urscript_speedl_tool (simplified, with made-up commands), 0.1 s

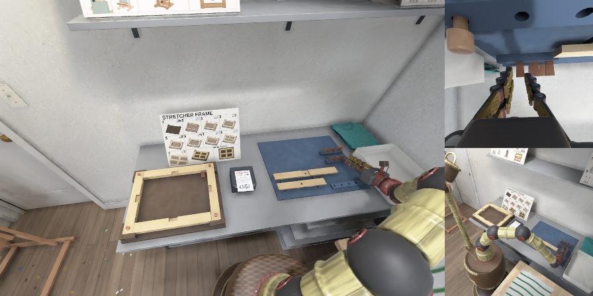R 689 743 566, -12 38 92, -99 -1 -13, 23. Base. Camera 1612, 0 75 66, 100 0 0

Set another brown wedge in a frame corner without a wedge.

speedl(in_tool([0.000, 0.000, 0.000, 0.00, 0.00, 0.00]), a=5)
rq_move(211)
set_base([0.000, 0.000, 0.00])
